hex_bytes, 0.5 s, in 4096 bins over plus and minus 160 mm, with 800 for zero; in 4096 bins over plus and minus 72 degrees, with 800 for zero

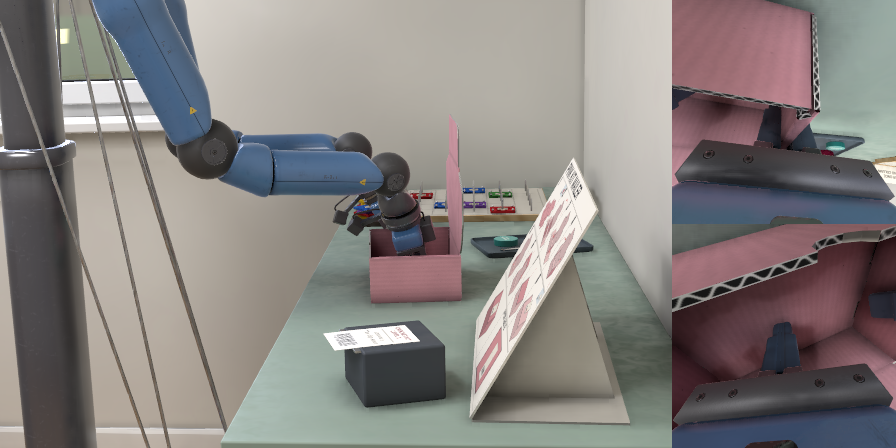R 138 499 1937, 27 90 33, 1 -35 94, 0. L 133 478 2064, 50 86 -1, 2 1 100, 13. Base. Camera 517, -1 20 98, 100 4 0

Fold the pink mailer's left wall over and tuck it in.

800800800800800800F4989A80390F8097FB7FEE58800800800
